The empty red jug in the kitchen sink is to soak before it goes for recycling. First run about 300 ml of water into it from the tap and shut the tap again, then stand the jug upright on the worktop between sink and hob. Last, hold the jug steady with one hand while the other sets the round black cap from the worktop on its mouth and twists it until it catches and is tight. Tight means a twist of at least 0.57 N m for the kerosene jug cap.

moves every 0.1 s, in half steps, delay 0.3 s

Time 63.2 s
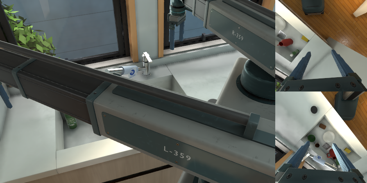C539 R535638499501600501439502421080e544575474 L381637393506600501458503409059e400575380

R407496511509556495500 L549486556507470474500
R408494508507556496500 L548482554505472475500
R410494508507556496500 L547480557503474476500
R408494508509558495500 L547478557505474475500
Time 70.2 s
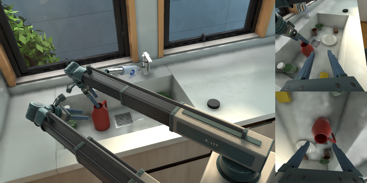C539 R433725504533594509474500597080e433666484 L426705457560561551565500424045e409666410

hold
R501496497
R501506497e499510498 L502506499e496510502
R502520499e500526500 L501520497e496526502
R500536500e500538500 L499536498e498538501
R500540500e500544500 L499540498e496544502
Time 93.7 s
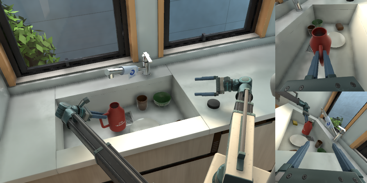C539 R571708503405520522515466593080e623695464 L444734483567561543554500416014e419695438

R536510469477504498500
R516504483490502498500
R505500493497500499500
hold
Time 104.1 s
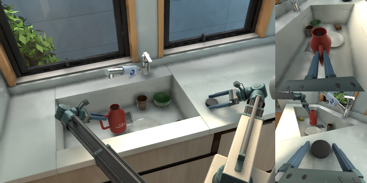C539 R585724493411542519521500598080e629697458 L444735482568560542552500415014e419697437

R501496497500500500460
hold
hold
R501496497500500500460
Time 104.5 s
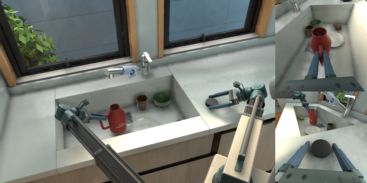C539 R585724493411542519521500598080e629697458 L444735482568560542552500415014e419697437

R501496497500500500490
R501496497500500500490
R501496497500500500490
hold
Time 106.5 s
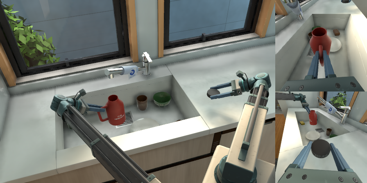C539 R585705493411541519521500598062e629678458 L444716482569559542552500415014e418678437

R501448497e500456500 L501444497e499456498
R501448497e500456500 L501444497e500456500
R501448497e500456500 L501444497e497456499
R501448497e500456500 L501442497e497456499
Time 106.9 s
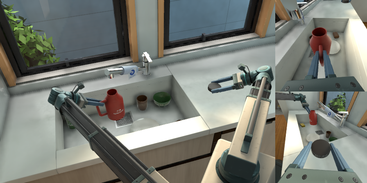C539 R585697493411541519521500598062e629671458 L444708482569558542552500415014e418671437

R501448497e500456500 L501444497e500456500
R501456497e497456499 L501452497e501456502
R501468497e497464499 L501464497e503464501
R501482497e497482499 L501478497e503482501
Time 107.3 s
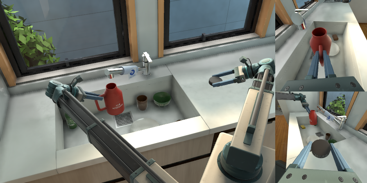C539 R585685493411541519521500598062e629658458 L444696482569559542552500415014e418658437

hold
hold
hold
L503492496
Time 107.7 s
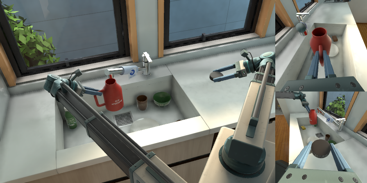C539 R585680493411542519521500598062e629653459 L444691482568560542552500415014e419653438

R506494504 L509492500
R513494513 L520492503
R520492526501498502500 L538492510501502497500
R524490530 L554492513
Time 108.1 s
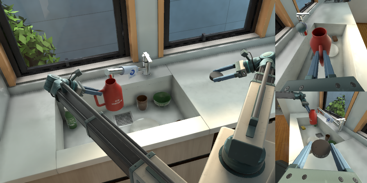C539 R585680493411542519521500598062e629653459 L444691482568560542552500415014e419653438

R526490534501498502500 L571492520504504498500
R525490532502498504500 L583492523504504498500
R526490534 L590492528501504497500
R526490534499498503500 L590492528501504497500
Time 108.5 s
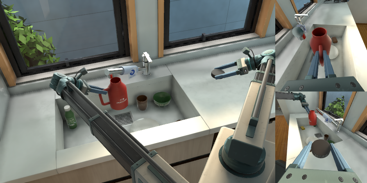C539 R589680499411541518520500598062e635653467 L454691486569560541552500414014e429653441

R526490534499498503500 L593492529503504496500
R528490533502498504500 L595492528503504496500
R527490531 L594492526501504497500
R527490531501498502500 L592492527501504497500
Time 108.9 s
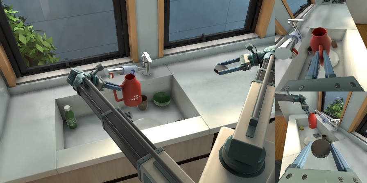C539 R595678508409539517518501598062e641654476 L473691492570560539549500413014e446654448

R528488533501498502500 L593490529501504497500
R528488533501498502500 L593490529503504496500
R528488533499498503500 L593492529503504496500
R527490531499500503500 L592492527501504497500
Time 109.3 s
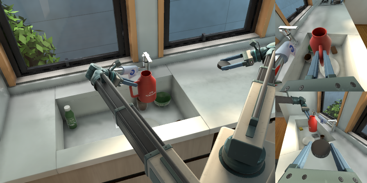C539 R601677515409537516517500599062e647653484 L493691499571560537546500411014e463653454

R529490530501500502500 L592492527501504497500
R529488530503498501500 L592492527501504497500
R527488531501498502500 L590492528501504497500
R524488530501498502500 L593492529503504496500
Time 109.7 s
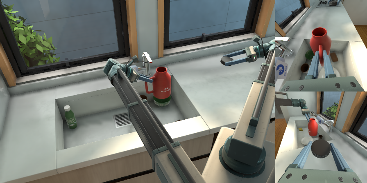C539 R606676523408535515516501599062e653654492 L513691506573559535544500410014e480654462

R519490520 L592492527503504496500
R512492510501500502500 L590492528501504497500
L590492528501504497500
R502494499500500500500 L590492528503504496500
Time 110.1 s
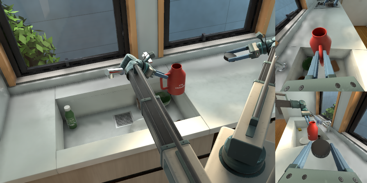C539 R612675530407533514515500599062e659654499 L534691513573559533541500409014e497654469

L592492527503504496500
L590492526501504497500
L585490526501504497500
L575490525
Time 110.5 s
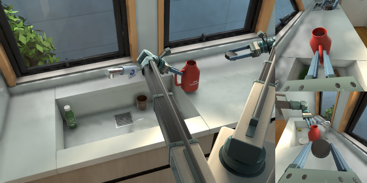C539 R613675531406533514515500599062e659654500 L553691520575559531538500408014e514654476

L561490519501502497500
L548490511
L531490509501502497500
L520492503
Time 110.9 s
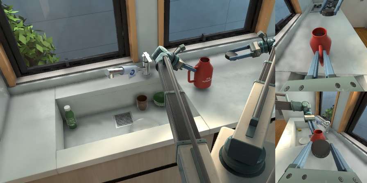C539 R613675531406533514515500599062e659654500 L569691526575559529537500407014e525654482

L507492501
hold
hold
hold
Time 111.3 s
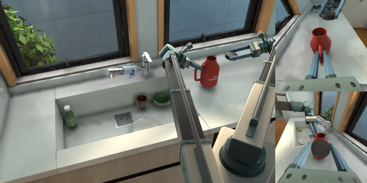C539 R613675531406533514515500599062e659654500 L578691528576559528535500406014e532654485

hold
hold
L498490496
hold
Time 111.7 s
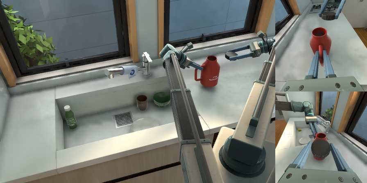C539 R613675531406533514515500599062e659654500 L578691528576559528535500406014e532654485

hold
hold
R499498498 L499496498
R499512498e500514504 L499508498e499514503
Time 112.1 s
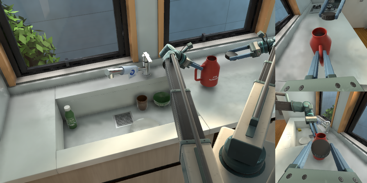C539 R613675531406533514515500599062e659654500 L577691528576559528535500406014e532654485

R499526498e502530504 L499522498e501530502
R499530498e502534504 L499528498e501534502
R501520497e502526504 L499518498e501526502
hold
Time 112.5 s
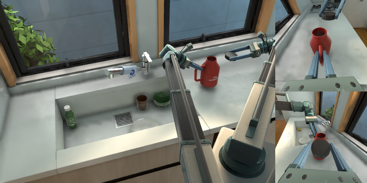C539 R613677531407533514515500599062e659657500 L577694528576559528535500406014e532657485

hold
R499494498
hold
hold
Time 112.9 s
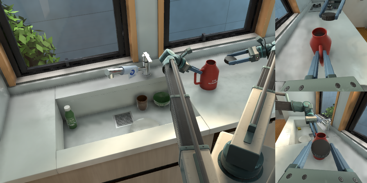C539 R613682531407533514515500599062e659660500 L577698528576559528535500406014e532660485

R484494499500496500500
R469496500500494500500
R453496504500490500500
R442494505500488500500
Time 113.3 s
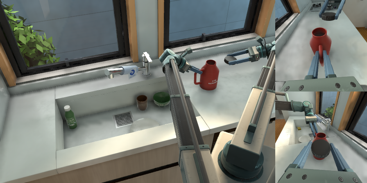C539 R613682531407533513514500599062e658660501 L577698528576559528535500406014e532660485

R436496506500488500500
R436496506502488499500
R442496505502488499500
R452496502500490500500
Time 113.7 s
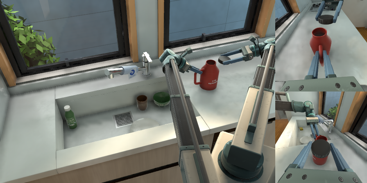C539 R602682532406533506506500600062e649660506 L577698528576559528535500406014e532660485

R467494501500494500500
R480494501500496500500 L501494497
R490494498
hold
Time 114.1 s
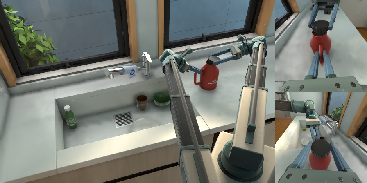C539 R590682533406534498498500600062e640660511 L577698528576559528535500406014e532660485

hold
hold
hold
hold
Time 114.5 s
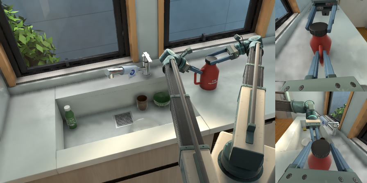C539 R588682534406534497497500600062e638660511 L577698528576559528535500406014e532660485

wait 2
R499498498501500497500
R499502498
R496502497500500496500
R496502497
hold
R495500498499500498500
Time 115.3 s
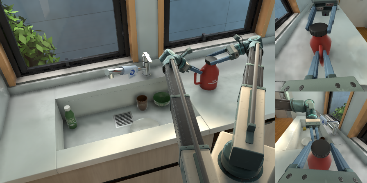C539 R588683534406535497497500600062e638660511 L577698528576559528535500406014e532660485

R496500497
hold
hold
R499492498
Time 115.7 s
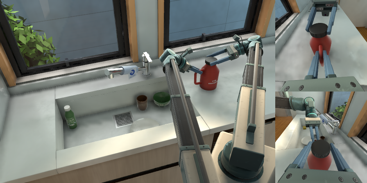C539 R588684534407537498497499600062e638660511 L577698528575559528535500406014e532660485

R499490498497500504500
R501490497
R503492496
R501496497502500499500
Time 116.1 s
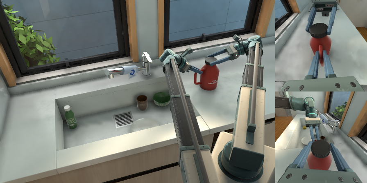C539 R588684534407536497497500600062e638660511 L577698528576559528535500406014e532660485

R499498498501500497500 L499494498
R499500498
R499498498
hold
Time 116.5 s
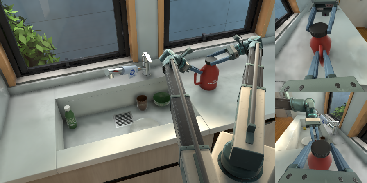C539 R588684533407536497497500600062e638660511 L577698528576559528535500406014e532660485

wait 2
R499496498501500497500
R499500498
R499502498500500496500
R501502497500500496500
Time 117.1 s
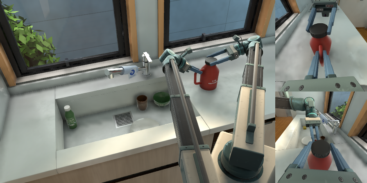C539 R588684534407537497497500600062e638660511 L577698528576559528535499406014e532660485

R501502497500500496500
R501502497500500496500
R501502497
R501498497501500497500
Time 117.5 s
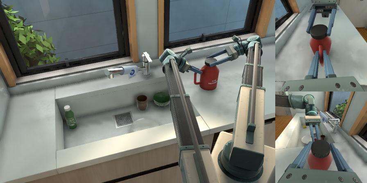C539 R588686534408540497497500600062e637660511 L577698528576559528535499406014e532660485

hold
hold
R501496497500500500510
R501496497500500500508
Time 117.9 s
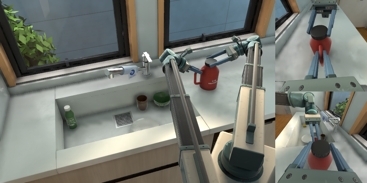C539 R588686534409541497497500600062e637660511 L577698528576559528535500406014e532660485

hold
hold
hold
hold
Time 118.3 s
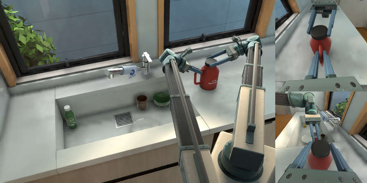C539 R588686534409541497497500600070e637660511 L577698528576559528535500406014e532660485

hold
hold
R499494498500500500460
R499494498500500500460
R499494498500500500490
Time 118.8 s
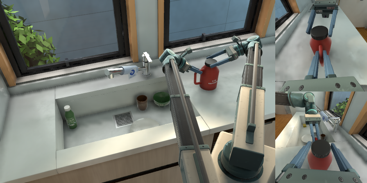C539 R588687534409541497497500600070e637660511 L577698528576559528535499406014e532660485

R499494498500500500490
R499496498500506500490
R500496500502514499500
R501496502502524499500
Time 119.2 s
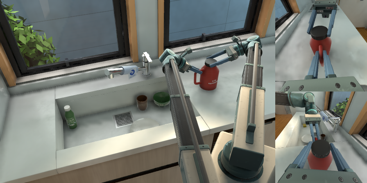C539 R588687534409541497497500600062e637660511 L577698528576559528535499406014e532660485

R499496503499534498500
R500496504499538498500
R502496504499538498500
R502496504499538498500
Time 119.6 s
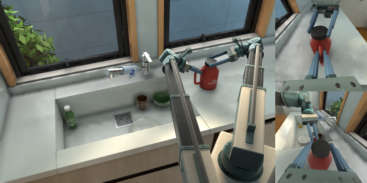C539 R588687534410541513514500599062e636660502 L577698528576559528535499406014e532660485

R502498504499540498500
R504498503499538498500
R504498503499538498500
R504498503499538498500
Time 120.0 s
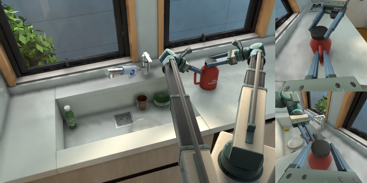C539 R589687535417541538541500591062e631660488 L577698528576559528535499406014e532660485

R504498503499538498500
R504498503499540498500
R504498503499540498500
R505498502499538498500
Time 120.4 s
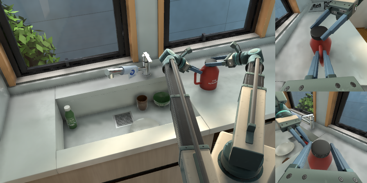C539 R589687536429541557563500578062e626660478 L577698528576559528535499406014e532660485

R505498502499538498500
R505498502499538498500
R505498502499538498500
R507498501499538498500
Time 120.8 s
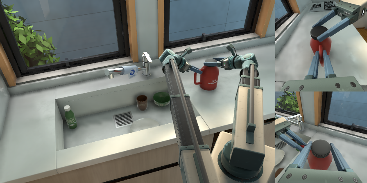C539 R590687537448541575583500556062e616660467 L577697528576558528535499406014e532660485

R507498501499538498500
R507500501499538498500
R506500499499538498500 L498498496
R506498499499532498516
